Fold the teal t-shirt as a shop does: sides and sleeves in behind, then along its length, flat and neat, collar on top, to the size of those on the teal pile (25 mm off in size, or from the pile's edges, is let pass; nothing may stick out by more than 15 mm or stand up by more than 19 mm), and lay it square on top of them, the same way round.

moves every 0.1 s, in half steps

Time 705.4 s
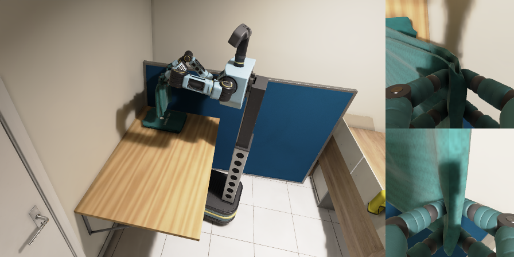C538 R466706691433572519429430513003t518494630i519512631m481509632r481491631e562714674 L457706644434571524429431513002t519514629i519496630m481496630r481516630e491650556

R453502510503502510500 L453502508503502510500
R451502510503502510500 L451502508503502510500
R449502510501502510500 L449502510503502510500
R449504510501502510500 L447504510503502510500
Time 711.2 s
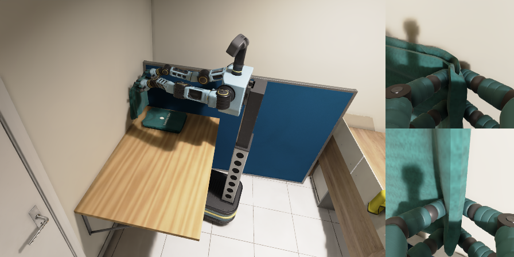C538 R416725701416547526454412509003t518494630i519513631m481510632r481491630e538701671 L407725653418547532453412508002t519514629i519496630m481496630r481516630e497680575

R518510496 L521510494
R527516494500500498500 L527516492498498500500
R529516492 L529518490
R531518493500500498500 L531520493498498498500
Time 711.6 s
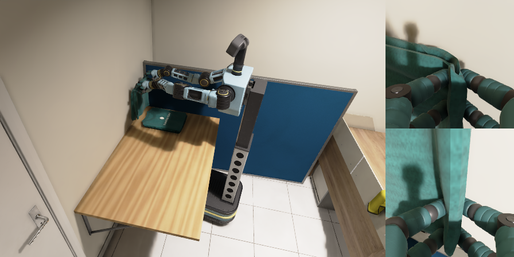C538 R419728700416548526453412508003t518494630i519513631m481510632r481491630e541706672 L411728653417547531453412509002t519514629i519496630m481496630r481516630e496680573

R533520493500500496500 L533520493498498498500
R535520493 L535520491496496496500
R535520493498502496500 L535520491496496496500
R537520491498502496500 L537520491496496496500
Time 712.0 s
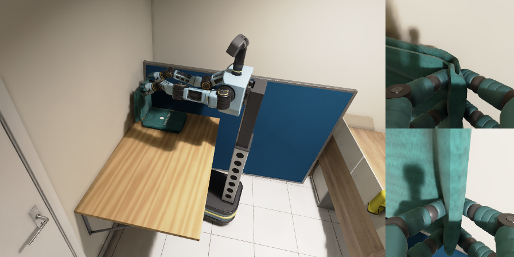C538 R425732699417550526450414508003t518494630i519513631m481510632r481491630e545713672 L416732652418550529451413509002t519514629i519496630m481496630r481516630e495680571

R539520491498500496500 L539520491496498496500
R539518491498500496500 L541518489496498496500
R541518491498500496500 L541518489497498494500
R541518491499500494500 L541518491497496494500
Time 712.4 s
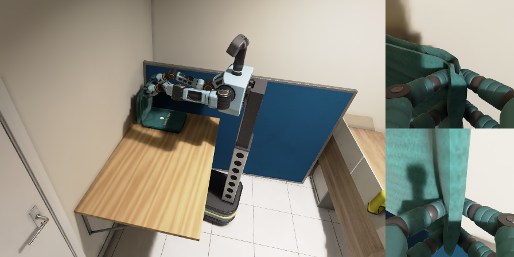C538 R431736698419553525448415509003t518494630i519513631m481510632r481491630e550719671 L422736650419553527448415510002t519514629i519496630m481496630r481516630e494680569

R543520492499500494500 L541520491497496494500
R543520492499500494500 L543520492496496496500
R543520492499500494500 L543520490496496496500e500496502
R543520492499498494500 L545520490494494496500e502500504
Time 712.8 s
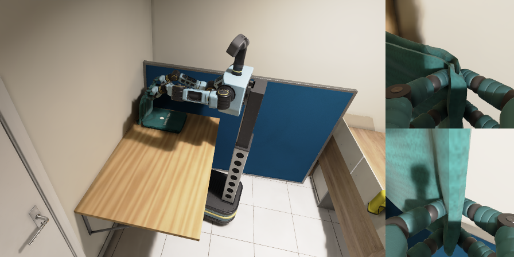C538 R438739697421556525445417510003t518494630i519513631m481510632r481491630e555724671 L429739649420556523445417510002t519514629i519496630m481496630r481516630e494681567

R545520492497498494500 L545520490495494494500e501502506
R545520492 L545520492495494494500
R543520492496500496500 L545520492495496494500
R543522490499500494500 L545522490494496496500
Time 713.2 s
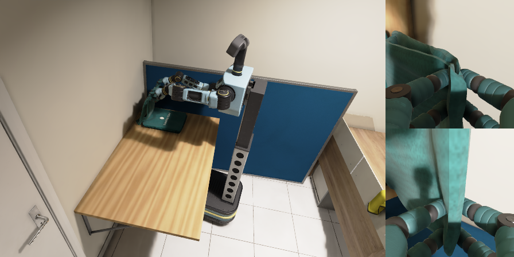C538 R445743696423559523442419510003t518494630i519512631m481509632r481491630e561729671 L437743648422559519442419511002t519514629i519496630m481496630r481516630e494681568

R543524490499500494500 L543524490494496496500
R543524490499500494500 L543524490494494496500
R543524492499500494500 L541524491494494496500
R541524491499500494500 L543526492495494494500
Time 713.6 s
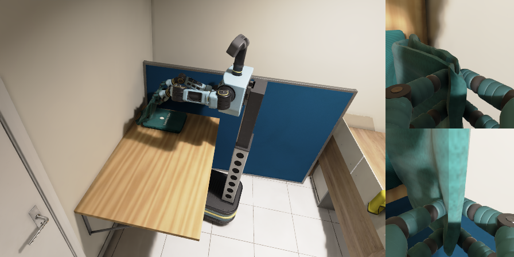C538 R453748694425562523439422511003t518494630i519512631m481509632r481491630e567732671 L444748646423562515439421511002t519514629i519496630m481496630r481516630e494682568

R541526491 L541526491495496494500
R539526491498500496500 L541526491495496494500
R539526491499502494500 L539526491494496496500
R539526491 L539526491496496496500
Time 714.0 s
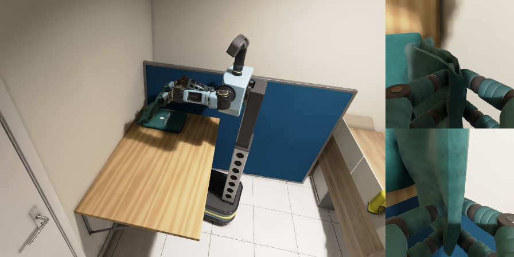C538 R459752693427564522436424511003t518494630i519512631m481509632r481491630e573735670 L450753645425565511436424512002t519514629i519496630m481496630r481516630e495684569

R537526493499500494500 L537526491496496496500
R537526493498500496500 L537524491496496496500
R535524493498500496500 L535524491494496496500
R535524491498500496500 L535524493
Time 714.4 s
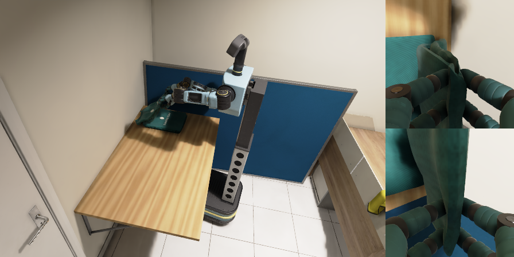C538 R465757692428566522434425512003t518494630i519512631m481509632r481491630e578737670 L456757644426567508434426512002t519514629i519496630m481496630r481516630e496687570

R533524493498500496500 L533526493494496498500
R533524493498500496500 L533524493496496498500
R531524495500502496500 L531522493496496496500
R529522494500502496500 L529522492496498496500
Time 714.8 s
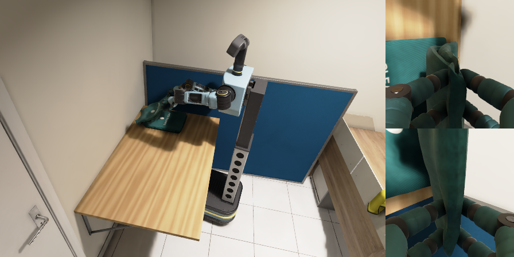C538 R470761691430568522433427512003t518494630i519512631m481509632r481491630e583739669 L462762643427569505432427512002t519514629i519496630m481496630r481516630e497689572

R527522492500500496500 L527522492
R527520492498500496500 L527520492496498498500e507504509
R525518494498500496500 L525518494
L516512495498498498500
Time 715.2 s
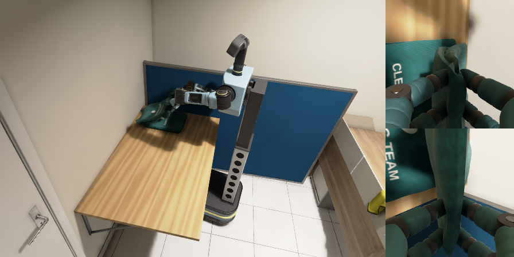C538 R474765690432570521431429512003t518494630i519512631m481509632r481491630e587740669 L466765643428570503431429513002t519514629i519496630m481496630r481516630e498691573

hold
R504500496
hold
hold
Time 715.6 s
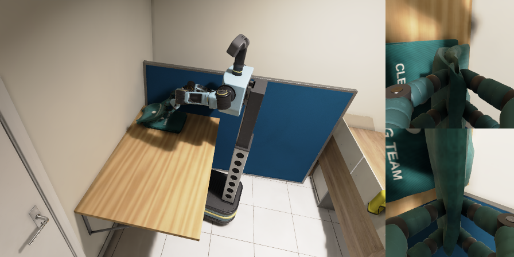C538 R475766690432570521431429512003t518494630i519512631m481509632r481491630e588740668 L466766642429570503431429513002t519514629i519496630m481496630r481516630e499691574

R502498498
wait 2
R498500500 L500498500
hold
L500500498
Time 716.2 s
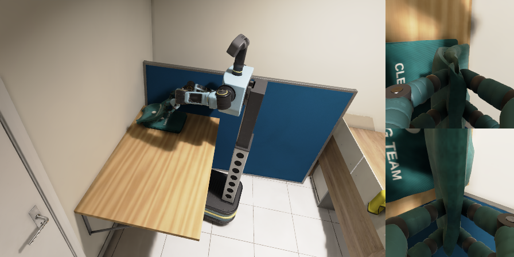C538 R475766690432570521431429512003t518494630i519512631m481509632r481491630e587740669 L466766643429570503431429513002t519514629i519496630m481496630r481516630e499691574

R500498498
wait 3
R506502499 L506502497
R512506497 L510506497500502500500
R518512496 L516510495
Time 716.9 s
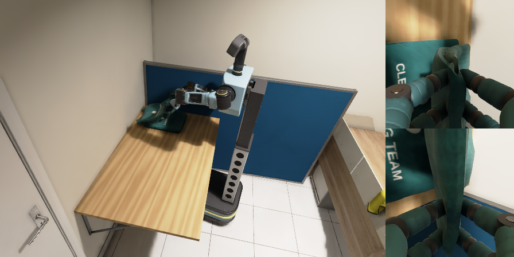C538 R475766690432570521431429512003t518494630i519512631m481509632r481491630e588740668 L467767642429570503431429513002t519514629i519496630m481496630r481516630e499691574

R521514494 L521514494502502500500
R523516494 L523516492502502500500
R525518492 L525520490502504500500
R527520492 L525522490502504498500
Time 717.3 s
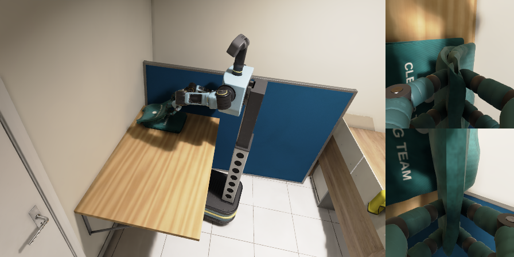C538 R478769689432570521431429512003t518494630i519512631m481509632r481491630e591740668 L470769642429570505431429513002t519514629i519496630m481496630r481516630e499693573

R527524492 L527524490504504498500
R529526492 L529526492
R529526492 L529526492504502498500
R531526493500500498500 L531528491502502498500
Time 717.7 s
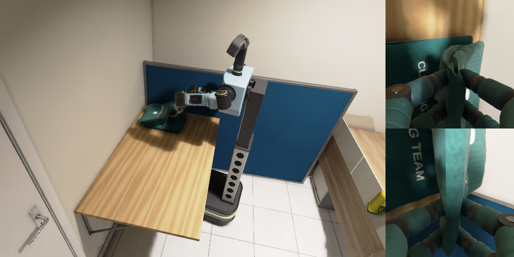C538 R483774688432570521431429512003t518494630i519512631m481509632r481491630e596741667 L474774641429570507431429513002t519514629i519496630m481496630r481516630e500695573

R531528493498500498500 L531528491502504498500
R531530493498500498500 L529530490502504496500
R531530493498500498500 L531530491502504496500
R531530491498500496500 L531530491502504496500
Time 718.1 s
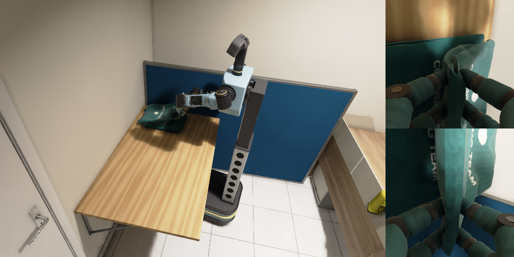C538 R488779687433571521430430512003t518494630i519512631m481509632r481491630e601741666 L479779640431572510430430513002t519514629i519496630m481496630r481516630e501698572

R531530491 L531530491502504496500
R531530491 L533530491
R533528493498500498500 L533528493502502496500
R533526493 L533526493502502498500
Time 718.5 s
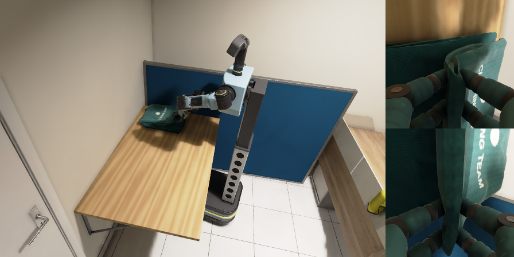C538 R493784686434572520429431513003t518494630i519512631m481509632r481491630e606741665 L485784639432573512429431513002t519514629i519496630m481495630r481516630e502702572

R533526493498500498500 L531526491502502498500
R531526493 L531524491502504498500
R529524492500500498500 L531524491
R529522492500500498500 L529522492502502498500
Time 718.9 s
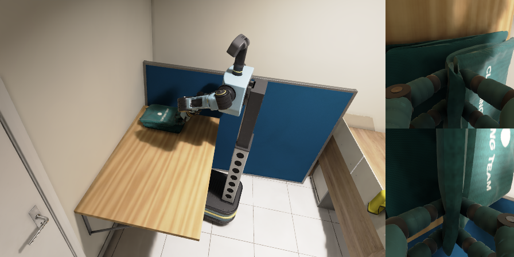C538 R498789685435573520428432513003t518494630i519512631m481509632r481491630e610740664 L490789637433573514428432514002t519514629i519496630m481495630r481516630e504705572

R527518492 L527520492502502498500
R527516492498500498500 L525518492
R523514494 L523516494
R521514494 L521512494500502498500
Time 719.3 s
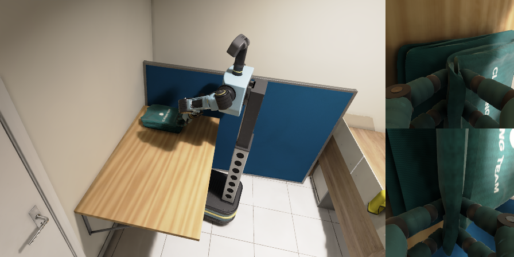C538 R503792684435574519427433513003t518494630i519512631m481509632r481491630e613740664 L494793637434574515428432513002t519514629i519496630m481495630r481516630e505707572

R516512495 L516510495
L512506495
hold
hold
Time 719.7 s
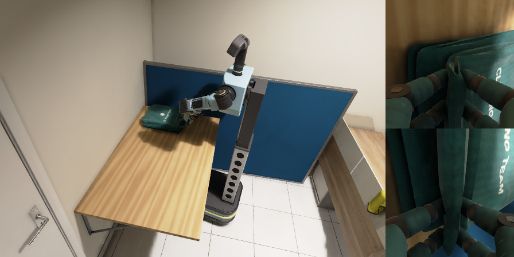C538 R504794684435574519427433513003t518494630i519512631m481509632r481491630e615740663 L496794636435574515427433514002t519514629i519496630m481495630r481516630e506708572

R502498498
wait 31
R498498500t501522487i500464476m500463473r500534476 L496498500t499478489i500534474m500533475r500466480
R494496499t501493503i500494499m500494498r500504500 L492496499t499505504i500503500m500502500r500495501
R492496499t501458506i500538505m500540504r500459505 L492496499t499537505i500455505m500455505r500536505
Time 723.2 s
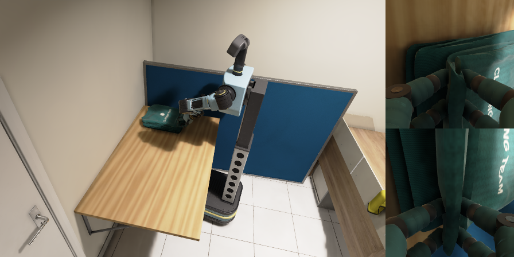C538 R504794684435574519427433513007t518489632i519512631m481511632r481489632e614740663 L495794636435574515427433514007t519518632i519495631m481493632r481517631e506708572

R492494499t501448502i500554500m500556499r500445500 L492494499t500548501i500439500m500440500r500546501e496490504
R494494499t500450495i500554496m500557495r500444495 L496494500t500543497i500440496m500441495r500550496
R498498498t500460491i500530494m500531493r500469494 L498496500m500464492r500528495
R498494500t500485496i500511497m500511497r500489497 L498494500t500508498i500483495m500487496r500511497
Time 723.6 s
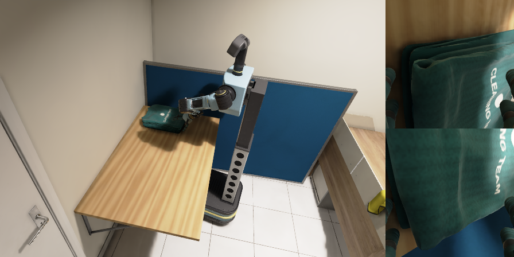C538 R503793684435574519427433513112t519431630i519565631m481566631r481434631e613740663 L494793637435574515427433514112t519566631i519434631m481433631r481566631e505707572

R500490498t500498499m500502499 L500492498i500497498m500498499
R504490498t500504502 L502490496i500501500m500502501
R506490497t500503501 L506490497
R510490497 L510490497t500499500
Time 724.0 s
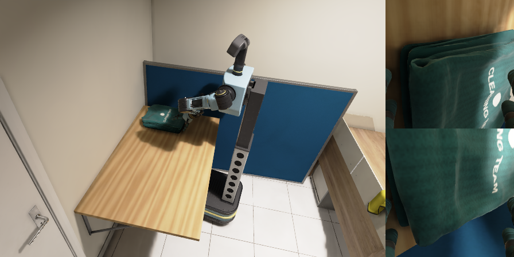C538 R503792684435574519427433513112t519434631i519566631m481566631r481434631e614740664 L494792636435574515427433514112t519567631i519433631m481434631r481566631e504706572

R512488495 L514490497502500500500
R516488495 L516488495
R518488496 L516488495
R520486496 L521486494
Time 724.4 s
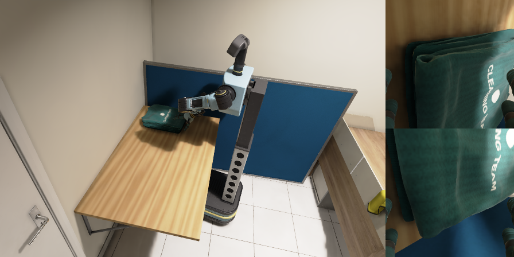C538 R506790684435574519427433513112t519434631i519566631m481566631r481434631e616739663 L497790636435574516427433513112t519566631i519433631m481434631r481566631e504705572

R523484494 L523484494
R525482494 L525482494
R525480494 L525480494
R523478494498498498500 L523478494500500498500
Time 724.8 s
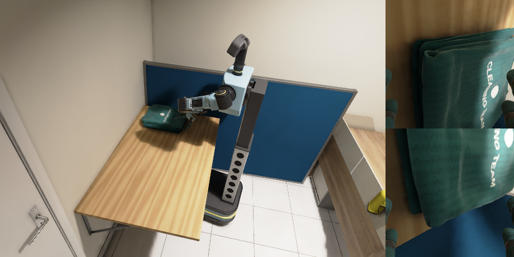C538 R510787683435574519427433513112t519434631i519566631m481566631r481434631e620738663 L501787635435574516427433513112t519566631i519433631m481434631r481566631e504705572

R516476495 L517476493498500496500
R509470493494496496500 L509470493499500494500
R503464492495496494500 L503464490499500492500
R497456486493496493500 L497456486499500492500
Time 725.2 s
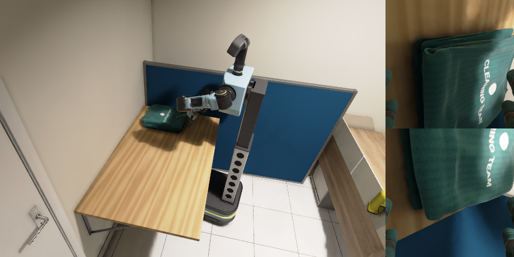C538 R511782682437576515425435514112t519434631i519566631m481566631r481434631e622737665 L503782634438577516425436514112t519566631i519433631m481434631r481566631e501702570

R494450481491496493500 L492450479499500492500
R490444475491496493500 L488444475499500490500
R488442473491496491500 L486442471499500490500e467454461
R486442473491494491500 L486442471499500488500
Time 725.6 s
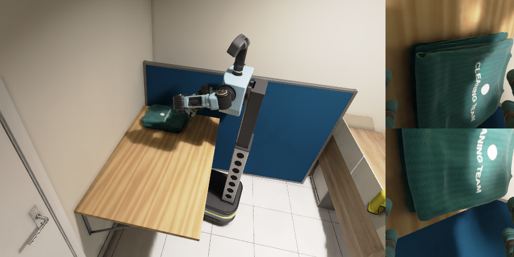C538 R509773678441580510422440516112t519434631i519566631m481566631r481434631e619738667 L501772630442580515421441515112t519566631i519433631m481434631r481566631e496696564

R486444473489494491500 L486446471499500488500
R486448475489494491500 L486452473499500488500
R486450477487494489500 L486456475499500488500
R486452479489494489500 L484460475499500488500
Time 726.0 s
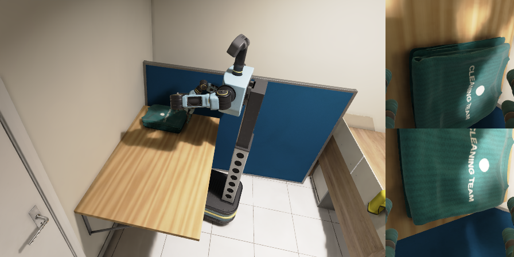C538 R507764674445584502418446517112t519434631i519566631m481566631r481434631e612739669 L498764626449585515417447515112t519566631i519434631m481434631r481566631e492690557

R484454479489494489500 L482460474499500488500
R482454476487494491500 L482462476499500488500
R478454476487494491500 L480460476499500486500
R478456478487494491500 L480462476499500486500
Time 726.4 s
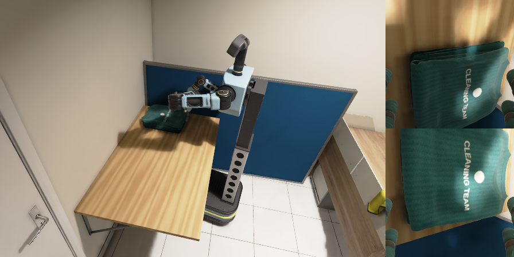C538 R504756670450587494414452518112t519434631i519566631m481566631r481434631e602740671 L495758622456588515413454515112t519566631i519434631m481434631r481566631e490685549

R476456480489494489500 L478462474499500486500
R474456478489494489500 L476464476497500488500
R472456478489494489500 L474464476497502488500e497468460
R472458478489496491500 L474466476499502488500
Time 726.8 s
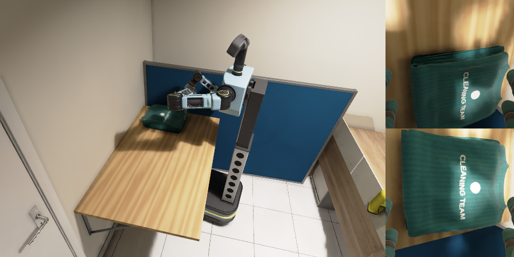C538 R499749666457589487411459518112t519434631i519566631m481566631r481434631e590739671 L491752618463592514410461517112t519566631i519434631m481434631r481566631e489680541

R470458479489496491500 L472466476499500488500
R470460479489496491500 L472468476499500488500
R468460479489494491500 L470470475499500488500
R466460479489494493500 L468472475499500490500
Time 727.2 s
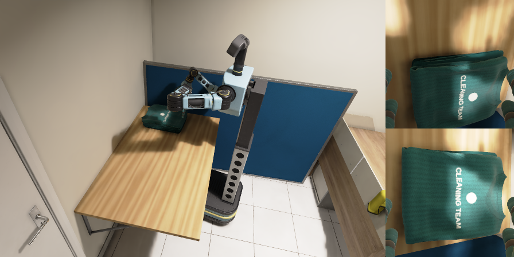C538 R493742663462590479408465518112t519434631i519566631m481566631r481434631e579737671 L486746614470594514407468517112t519566631i519434631m481434631r481566631e490676534

R464460477491496493500e437474505 L468472475499500490500
R462462477491496493500e440470517 L466472475499500492500
R462464479493496493500e446466526 L466476475499500492500
R461464481492496495500e449462530 L464478477499500492500
